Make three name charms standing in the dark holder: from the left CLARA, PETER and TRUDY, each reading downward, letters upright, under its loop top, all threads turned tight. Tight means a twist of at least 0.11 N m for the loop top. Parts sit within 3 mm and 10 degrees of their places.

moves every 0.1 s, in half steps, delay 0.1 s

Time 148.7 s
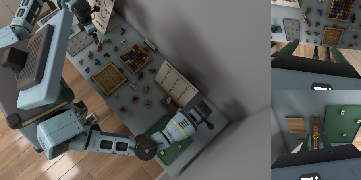C571 R565789309501600500463500407033e499738267 L429752421500600500557500418110e367712464

R501500502500384500500e503488497
R500500500500384500500
R498500501501382502500
R498500501501382502500
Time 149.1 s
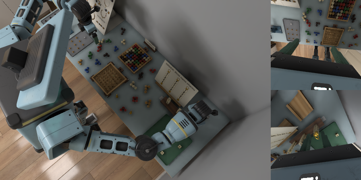C571 R565789309501600500549500413033e500736267 L429752421500600500557500418110e367712464

R498500501500384500500
R500500500500384500500
R500500500500384500500
R498500501500384500500e502490495
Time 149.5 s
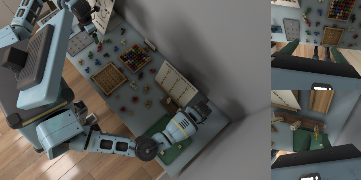C571 R565789309500600500599500484033e500735266 L429752421500600500557500418110e367712464

R499500498500384500500
R499498498500384500500
R500500500500384500500
R500500500500382500500
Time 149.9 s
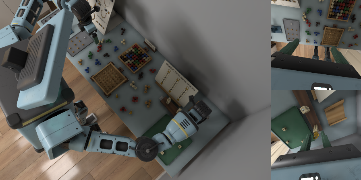C571 R565789309501600500574499567033e500734265 L429752421500600500557500418110e367712464

R500500500500384500500
R501500497500384500500e502490495
R501500497500386500500
R499500498500392500500
